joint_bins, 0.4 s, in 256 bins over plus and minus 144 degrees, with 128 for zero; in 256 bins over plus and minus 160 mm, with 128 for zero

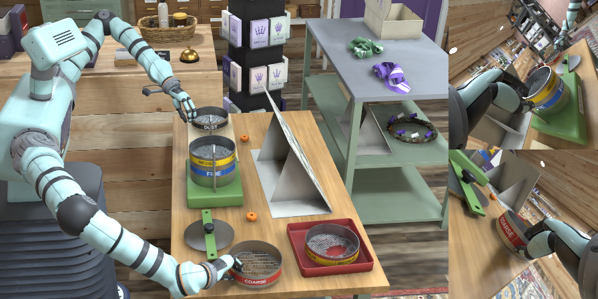R joints 74 83 -101 72 24 44 42, 583 -424 810, 40 31 -86, 68 53 50, 0, tips 13 34 104, 17 46 104, 3 45 106. L joints -47 133 53 120 -5 3 112, 481 142 985, 25 -35 -90, -56 71 -43, 19, tips 12 -23 104, 18 -55 105, 4 -55 105. Torso joints 168. Base. Camera 487 -1530 1847, 6 86 -51, 100 -7 -1

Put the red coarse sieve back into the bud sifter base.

133 132 127 132 125 126 133 0 128 128 128 128 128 128 128 128 128 128 128 128 128 128 128 128 62 128 128 128 128 128 128 128 128 128 128 128 128 128
